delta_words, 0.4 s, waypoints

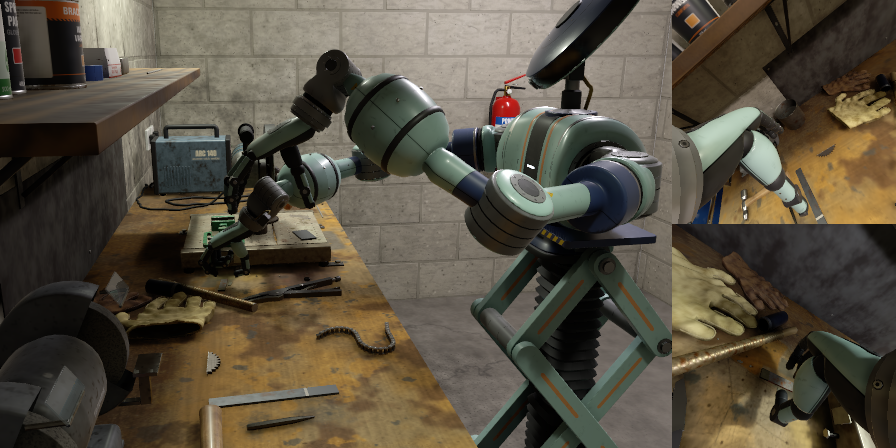R -250 500 1392, -1 100 1, -100 -1 7, 21, tips 16 22 107, 17 72 108, 6 44 74, -10 40 66. L -100 228 978, 0 100 0, 99 0 15, 96, tips 15 12 123, 21 -106 124, 4 -106 125, -13 -107 122. Camera 1380, 0 26 97, 100 0 0

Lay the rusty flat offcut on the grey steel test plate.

R left 8 down 21 near 3 tipaway 0 close 3t500501499i501497500m500500500r500500499 L right 0 tipaway 0
